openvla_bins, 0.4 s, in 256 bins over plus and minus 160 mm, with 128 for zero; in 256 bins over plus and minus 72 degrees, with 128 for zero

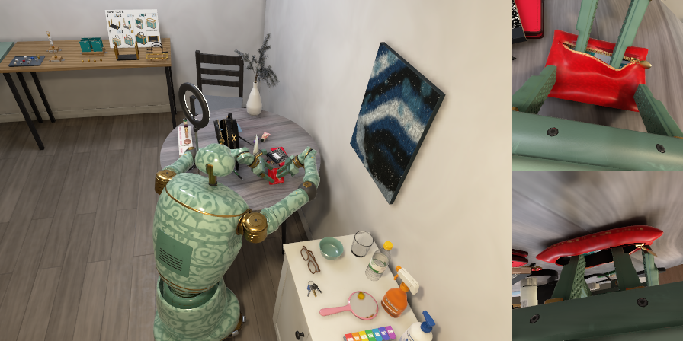R 128 18 1895, -73 47 49, -5 68 -73, 32. L 84 21 1889, 73 48 49, 4 68 -73, 93. Base. Camera 1306, 5 -74 -68

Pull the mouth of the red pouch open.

123 129 128 128 125 126 75 128 128 128 128 128 128 220 128 128 128
